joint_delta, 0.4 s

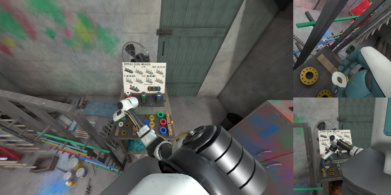R joints 17 3 92 35 -91 -58, 476 -152 860, 0 0 -100, 44 90 0, 29, tips 16 24 124, 21 69 125, 4 69 125, -10 40 66, -22 39 60. Torso joints 433. Base. Head -40 45. Camera 55 -54 1538, 54 -45 -71, -64 -77 0

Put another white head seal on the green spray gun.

R563644464630496544499t500501500i500499500m500500500r499500500l500500500 B500500500
